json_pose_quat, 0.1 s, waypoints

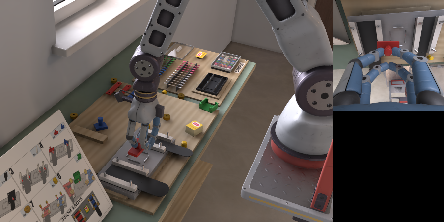R 661 103 122, 0 0 -100, -4 -100 0, 12, tips 18 -15 146, 18 14 146, -18 5 143, -18 -7 143. Camera 245 1003 899, 30 -77 -56, -91 -40 6
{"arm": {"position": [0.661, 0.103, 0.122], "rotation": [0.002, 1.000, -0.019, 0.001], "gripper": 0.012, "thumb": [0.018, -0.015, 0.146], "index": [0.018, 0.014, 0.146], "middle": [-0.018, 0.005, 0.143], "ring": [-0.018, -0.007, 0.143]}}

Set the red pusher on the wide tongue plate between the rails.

{"arm": {"position": [0.665, 0.147, 0.108], "rotation": [-0.002, 1.000, 0.003, 0.003], "gripper": 0.000, "thumb": [0.018, -0.004, 0.141], "index": [0.018, -0.002, 0.139], "middle": [-0.018, -0.002, 0.140], "ring": [-0.018, 0.001, 0.140]}}
